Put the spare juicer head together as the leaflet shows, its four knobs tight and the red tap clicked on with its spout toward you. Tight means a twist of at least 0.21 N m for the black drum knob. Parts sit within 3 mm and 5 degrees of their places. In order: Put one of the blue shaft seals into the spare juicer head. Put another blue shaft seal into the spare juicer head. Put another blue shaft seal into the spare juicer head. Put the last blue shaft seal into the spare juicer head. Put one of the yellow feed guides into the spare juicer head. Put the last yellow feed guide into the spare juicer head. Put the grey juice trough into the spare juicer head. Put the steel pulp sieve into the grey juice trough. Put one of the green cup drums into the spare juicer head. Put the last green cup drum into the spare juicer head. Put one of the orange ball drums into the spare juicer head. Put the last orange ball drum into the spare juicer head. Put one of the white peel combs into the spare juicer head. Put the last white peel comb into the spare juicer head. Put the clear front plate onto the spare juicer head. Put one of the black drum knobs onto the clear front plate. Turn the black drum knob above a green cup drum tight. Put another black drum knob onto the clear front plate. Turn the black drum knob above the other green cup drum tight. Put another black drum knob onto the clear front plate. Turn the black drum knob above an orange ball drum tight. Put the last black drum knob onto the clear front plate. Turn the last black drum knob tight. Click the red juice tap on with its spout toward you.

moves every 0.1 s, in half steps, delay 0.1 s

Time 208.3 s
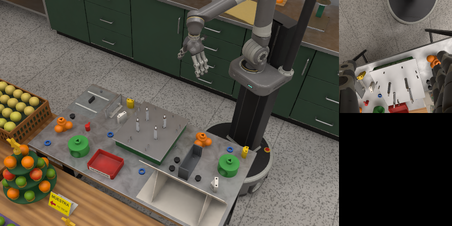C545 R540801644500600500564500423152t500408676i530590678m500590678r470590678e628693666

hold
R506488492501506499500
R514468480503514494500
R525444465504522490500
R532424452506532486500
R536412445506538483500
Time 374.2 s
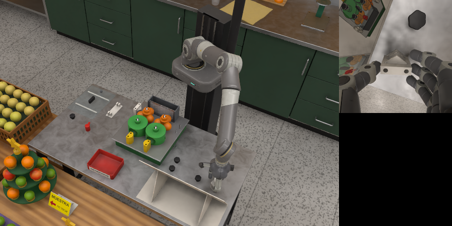C545 R572876502500600500511500599056t500461676i530535677m500540678r470535677e579752584

Rt500513497i500494499m500488498r500494499
R499484501m500486498
R499458504m500485498
R488436520500502500500t500511498i500497500m500484498r500497500
R472426546500506500500m500483497e505428543
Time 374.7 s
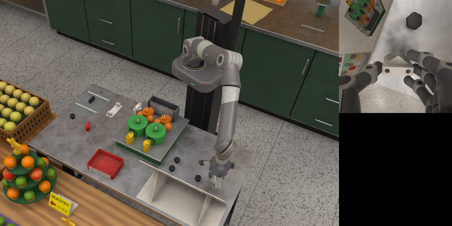C545 R571868504500600500512500599055t500464675i530529677m500542679r470529677e578746587

R456436573500510500500e509420555
R445456590500512500500
R439472598503514500500
R436476601503514500500
R437478602503514500500e492444552
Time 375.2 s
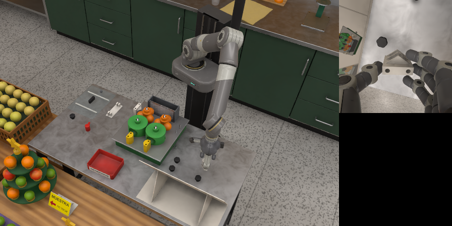C545 R557856528501600499523500597055t500464675i530528677m500542679r470528677e577725602

R439478604504514501500e496452551
R440478602504514501500e485452551
R437476599503514500500t500510498e475452552
R436476601503514500500e468454553
R437478602504512501500
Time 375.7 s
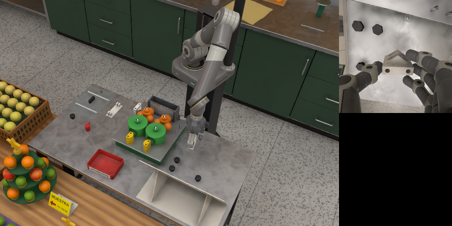C545 R540850556501600500536499593055t500464675i530528677m500542679r470528677e571710618

R437478599504512501500
R440478597503514500500
R446484585503512500500
R456496567503510500500
R472510543
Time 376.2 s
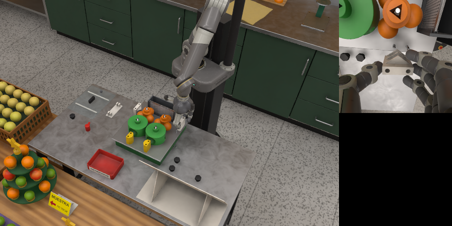C545 R526846581502600501546498589055t500464675i530528677m500542679r470528677e561701633

R488524517
R497522503
R499510499501502501500
hold
hold
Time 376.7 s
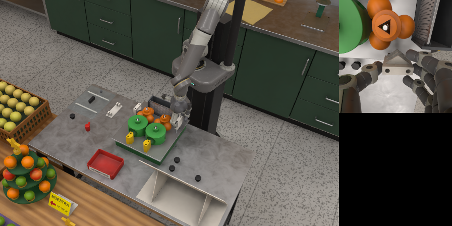C545 R525850584501600502547498588055t500464676i530528677m500542679r470528677e561702629

R500502497501500501500
R500506494
R500508497503500500500
R499508499503500500500
R499510499501500501500
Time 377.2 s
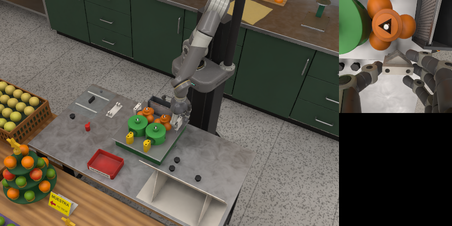C545 R525851583501600504547496588055t500464676i530528677m500542679r470528677e562703626

R499510499
R500508500
R500508500
R500510500
R500510500
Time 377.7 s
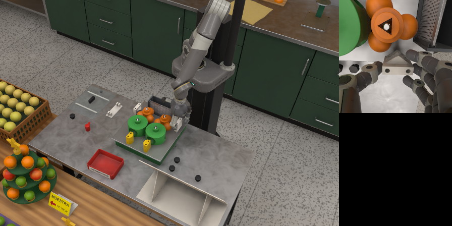C545 R525854583500600504547496588055t500464676i530528677m500542679r470528677e563705624

R499510501
R499508501
R500508500
R500510500
R500510500
